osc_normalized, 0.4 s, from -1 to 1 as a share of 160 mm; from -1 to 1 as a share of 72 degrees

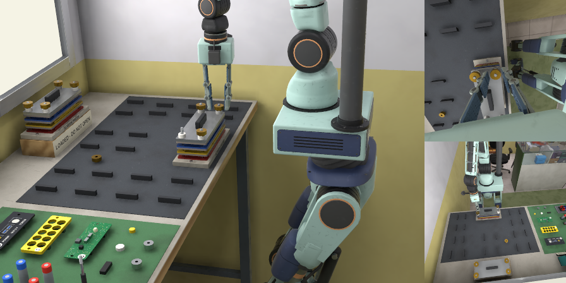R 310 -92 108, 0 0 -100, -99 -15 0, 35. Base. Camera -194 1584 776, 27 -87 -41, -96 -28 -5

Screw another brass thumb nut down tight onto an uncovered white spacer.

[0.000, 0.001, -0.006, 0.000, 0.001, 0.104, 0.76, 0.000, 0.000, 0.000]
